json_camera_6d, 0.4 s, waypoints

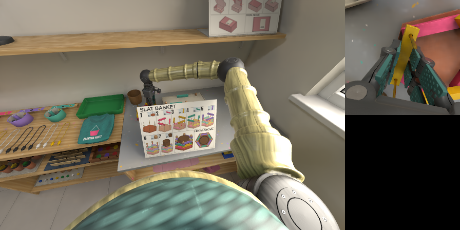R -165 -88 907, 0 68 73, -33 69 -64, 17. Base. Head -20 47. Camera 658, 0 -68 -73
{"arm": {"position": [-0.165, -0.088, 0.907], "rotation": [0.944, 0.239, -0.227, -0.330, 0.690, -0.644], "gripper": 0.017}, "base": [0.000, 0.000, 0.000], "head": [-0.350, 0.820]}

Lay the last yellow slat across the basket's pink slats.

{"arm": {"position": [-0.165, -0.088, 0.908], "rotation": [0.944, 0.241, -0.226, -0.330, 0.689, -0.645], "gripper": 0.027}, "base": [0.000, 0.000, 0.000], "head": [-0.349, 0.820]}
